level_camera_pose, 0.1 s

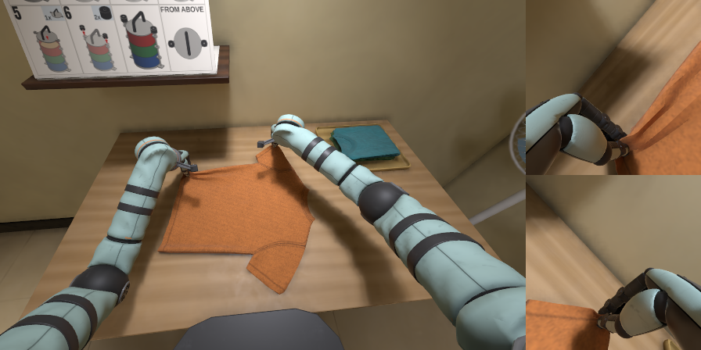R 52 504 558, -2 98 17, -9 -18 98, 0, tips 14 33 105, 18 41 105, 4 40 106. L -246 521 431, 0 100 0, 9 0 -100, 0, tips 12 -31 105, 18 -42 105, 2 -41 105. Base. Head -5 42. Camera 1333, 1 78 63, 100 -1 0
R513626390498598517491482598000t500500500i500500500m500500500 L438630358500600500509500400000t500500500i500500500m500500500 B500500500 E500500

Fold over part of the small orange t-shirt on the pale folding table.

R513626390498599517491483598000t500512496i499494497m500495497 L438630358500600499509499400000t504478491i498515493m502507496
